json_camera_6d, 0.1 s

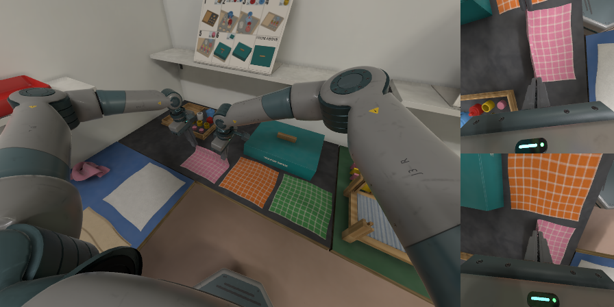R -30 15 742, -5 55 84, -51 71 -49, 2. L -189 -52 808, 19 64 74, -50 71 -49, 2. Base. Head 18 45. Camera 1375, 0 -70 -71
{"right": {"position": [-0.030, 0.015, 0.742], "rotation": [0.861, 0.450, -0.238, -0.506, 0.707, -0.494], "gripper": 0.002}, "left": {"position": [-0.189, -0.052, 0.808], "rotation": [0.846, 0.277, -0.456, -0.499, 0.714, -0.491], "gripper": 0.002}, "base": [0.000, 0.000, 0.000], "head": [0.313, 0.785]}

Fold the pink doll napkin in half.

{"right": {"position": [-0.034, 0.018, 0.736], "rotation": [0.866, 0.443, -0.231, -0.497, 0.722, -0.480], "gripper": 0.005}, "left": {"position": [-0.192, -0.050, 0.801], "rotation": [0.845, 0.276, -0.458, -0.496, 0.724, -0.479], "gripper": 0.000}, "base": [0.000, 0.000, 0.000], "head": [0.314, 0.785]}
